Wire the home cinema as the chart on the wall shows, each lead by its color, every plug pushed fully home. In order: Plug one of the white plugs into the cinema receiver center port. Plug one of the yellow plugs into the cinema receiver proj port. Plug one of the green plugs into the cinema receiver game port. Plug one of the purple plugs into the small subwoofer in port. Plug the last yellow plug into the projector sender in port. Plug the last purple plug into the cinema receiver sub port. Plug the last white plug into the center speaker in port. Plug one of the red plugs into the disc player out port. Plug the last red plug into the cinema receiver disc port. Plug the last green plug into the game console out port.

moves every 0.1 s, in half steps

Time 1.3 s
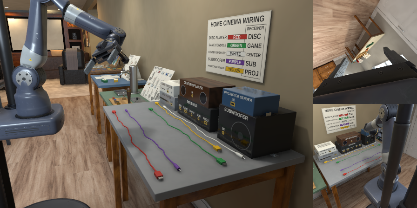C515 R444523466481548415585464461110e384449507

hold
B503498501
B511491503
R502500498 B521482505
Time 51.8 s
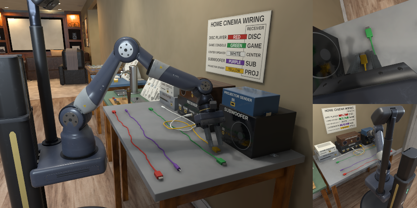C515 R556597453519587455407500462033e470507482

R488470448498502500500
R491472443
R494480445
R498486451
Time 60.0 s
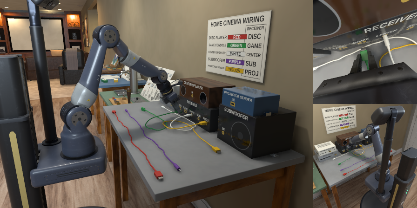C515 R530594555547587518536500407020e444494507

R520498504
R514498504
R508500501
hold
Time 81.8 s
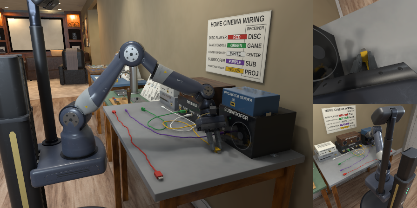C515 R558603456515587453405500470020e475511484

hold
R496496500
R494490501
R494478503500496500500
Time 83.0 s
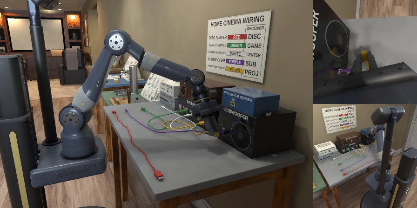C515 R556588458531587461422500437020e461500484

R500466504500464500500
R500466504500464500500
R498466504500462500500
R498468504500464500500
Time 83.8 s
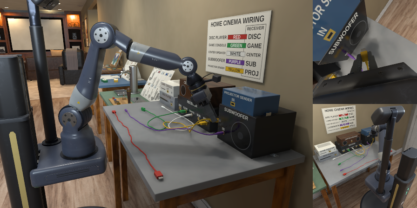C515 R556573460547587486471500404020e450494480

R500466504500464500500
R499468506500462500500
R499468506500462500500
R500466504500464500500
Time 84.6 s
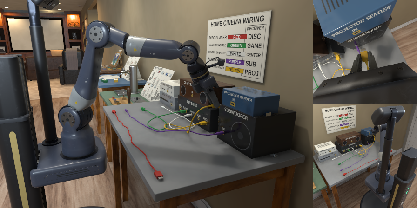C515 R556559463548587512525500403020e447493476

R511486509500474500500
R515498510500482500500
R517506510500490500500
R515508510
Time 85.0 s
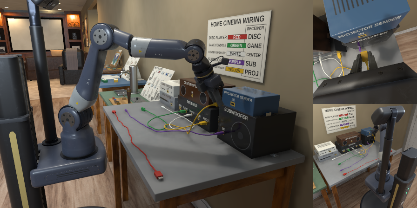C515 R560559465546587518536500407020e451495475

R511508507500498500500
hold
hold
hold
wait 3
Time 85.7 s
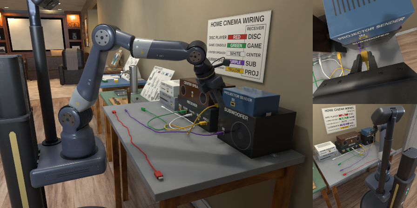C515 R561560466546587518537500407020e453496475

R506498499
R514498498
R522498499
R528498499
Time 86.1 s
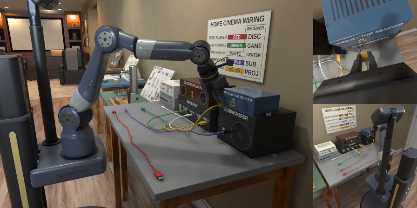C515 R564560465546587518537500407020e455497475

R528496503
R524498505
R521498507500500498500
R519498506
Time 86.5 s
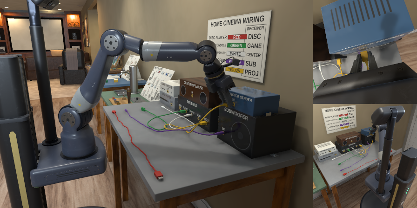C515 R570560466546587518537500407020e460500474

R517498506
R521498507500500496500
R521498507
R519498506501502494500
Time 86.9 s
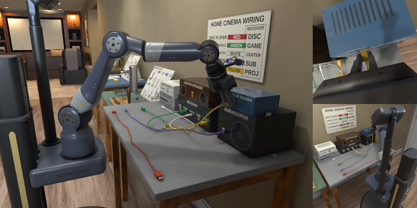C515 R571560467545587518537501407020e463502474

hold
hold
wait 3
R506498501
R496498498
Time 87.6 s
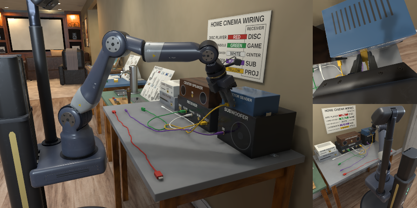C515 R571560467546587518536500407020e462501474

R494498497
hold
hold
R496498498500500500513
hold
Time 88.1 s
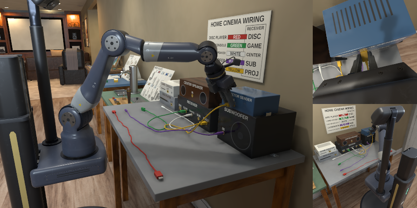C515 R571560467548586518536500407020e461500474

hold
hold
hold
hold
R494492499
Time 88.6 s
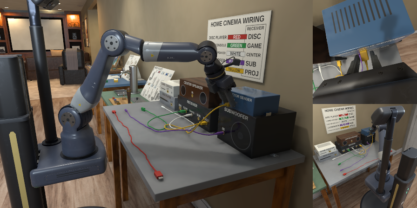C515 R571560467547586518536500407033e461500474

R488486499
R478478497500498500500
R468474500500496500500
R451474508500490500500
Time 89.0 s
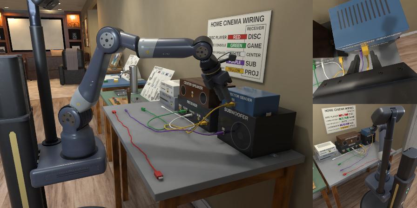C515 R566555467547586519538500408033e457498475

R435478521500486502500
R423484535500482502500
R418494551500476500500
R416504565500472500500
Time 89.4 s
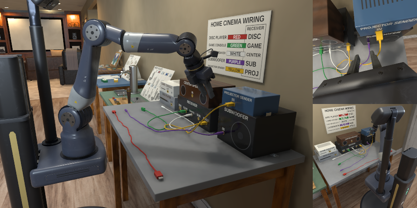C515 R549553475543586526552500415033e443491478

R421510573500472502497
R430514582500472502500
R435516589500472502500
R441520590500472502500
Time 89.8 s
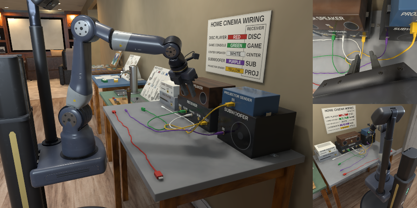C515 R534556493537587534569500427030e431487483

R441520592500472502500
R439522591500470502500
R435522587500470502500
R434524583500472502500
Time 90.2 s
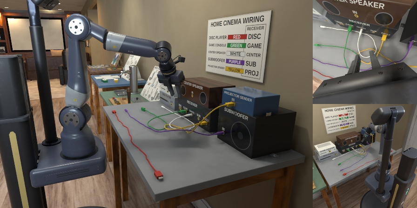C515 R521561513528587540583500444030e424486486

R428524582500472500500
R428524578500472500500
R426524578500472502500
R428526578500472502500
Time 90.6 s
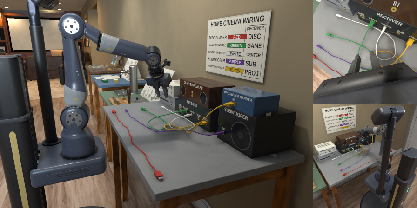C515 R505567530518588544593500462030e417485487

R426526580500472500497
R427526576500472500500
R426526578502472502500
R428528578502472502500
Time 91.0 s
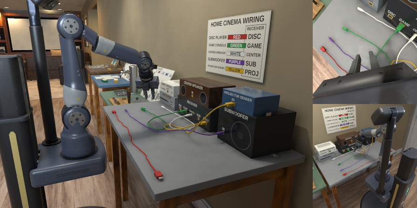C515 R488573548509588547598500482027e414485487

R431528576500472500500
R429530576500472500500
R426532578500470502500
R431532576500472502500
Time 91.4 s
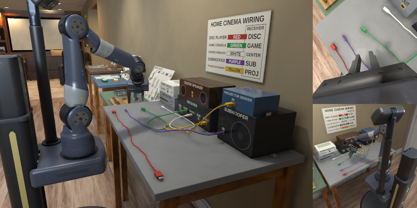C515 R475579562500588547600500501027e416485490

R430534578500472500500
R433536575500472500500
R435536571500474500500
R447532560502478500500
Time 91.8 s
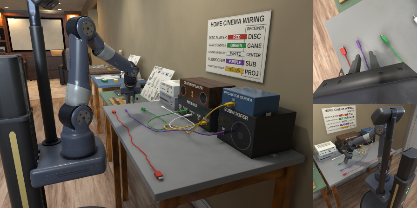C515 R458588580490589545597500523027e421486498

R458524547502482500500
R472516533500488502500
R482512520500492502500
R491506509
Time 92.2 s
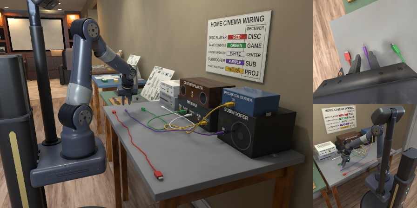C515 R452591587485589544595500531027e423488504

R498500502
hold
hold
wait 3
R502500496
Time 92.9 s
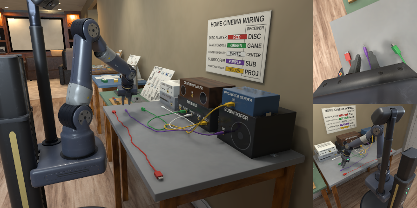C515 R452591587485589544595500531027e424488505

hold
hold
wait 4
R498510504500498500500
R497522510
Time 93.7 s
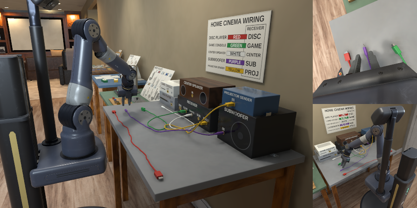C515 R452593587485589543595500532027e424488505

R496536518502496500500
R494546519502494500500
R494542513
R497530508
